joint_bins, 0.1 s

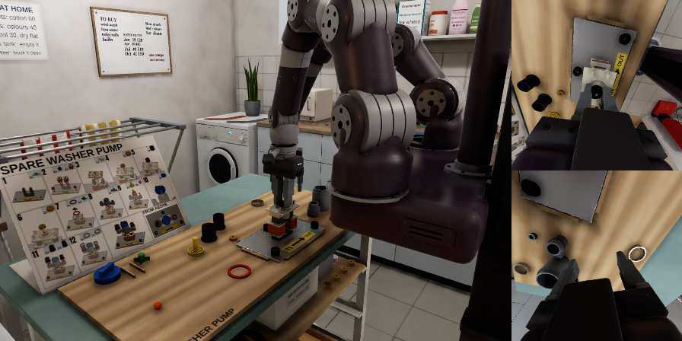R joints -3 39 26 90 0 26 -118, 465 -170 94, -1 0 -100, 86 51 -1, 72. L joints -33 21 41 93 0 25 -57, 363 -5 123, 0 0 -100, -100 -1 0, 21. Torso joints 822. Base. Camera -159 744 482, 61 -74 -29, -77 -63 -1

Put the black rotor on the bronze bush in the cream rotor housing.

128 128 128 128 128 128 128 196 128 128 128 128 128 128 128 37 128 128 128 128
